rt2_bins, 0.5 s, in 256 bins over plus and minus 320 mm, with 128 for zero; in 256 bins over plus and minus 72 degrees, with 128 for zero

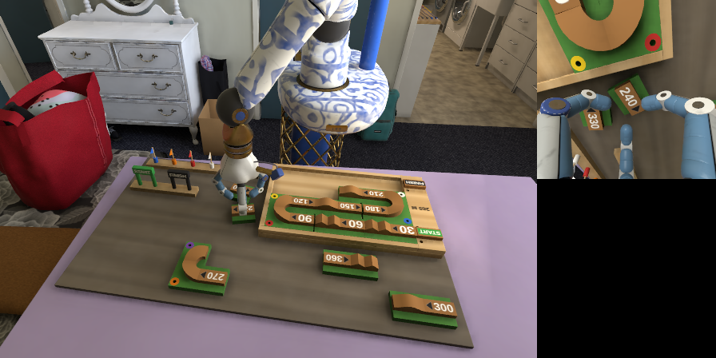R 463 -200 47, 0 0 -100, 66 -75 0, 45, tips 0 -31 132, 26 15 132, -27 15 133. Base. Camera 1018 -97 594, -76 -5 -65, -7 100 0

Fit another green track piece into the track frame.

0 128 129 121 128 128 127 173 128 128 128 128 128 128 128 128 128 128 128 128
